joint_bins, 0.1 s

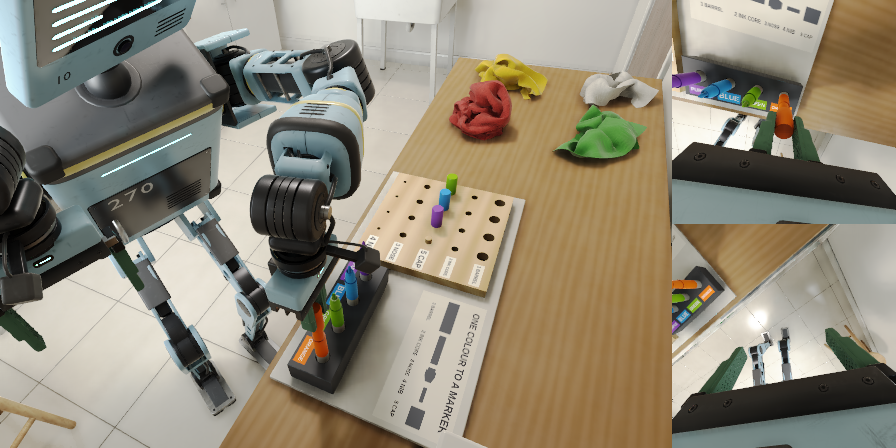R joints 150 42 -89 104 -65 103 -115, 461 -196 290, 0 0 -100, 0 -100 0, 110. L joints 138 9 -101 68 108 -89 81, 590 34 173, 0 0 -100, 41 -91 0, 23. Torso joints 336. Base. Camera 910 -143 702, -58 42 -70, 66 75 -9

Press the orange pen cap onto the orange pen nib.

128 128 128 128 128 128 128 255 126 128 127 130 126 130 129 1 128 128 128 128
